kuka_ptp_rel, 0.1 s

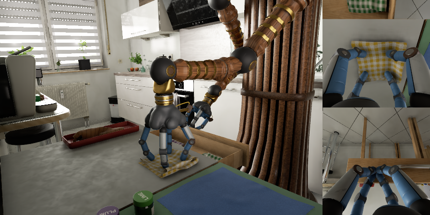R joints -7 -51 1 116 -16 -16 -24, 343 -241 705, 76 0 -64, 46 71 54, 4, tips 0 -12 178, 13 0 178, 0 11 178, -13 0 178. L joints -37 38 44 65 -25 -94 -47, 760 84 780, 0 0 -100, -71 71 0, 84, tips 0 52 179, 51 0 179, 0 -52 179, -51 1 179. Torso joints 434. Base. Camera 1173 630 1100, -58 -79 -22, -80 60 -5

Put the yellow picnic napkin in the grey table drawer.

R: GRIP(0.0)
L: PTP_REL {A1 -0.87, A2 -0.92, A3 0.13, A4 1.55, A5 0.48, A6 -0.66, A7 0.17}
L: GRIP(84.4)
L: SET_ring({ring_x 0.1, ring_y -0.8, ring_z -1.1})
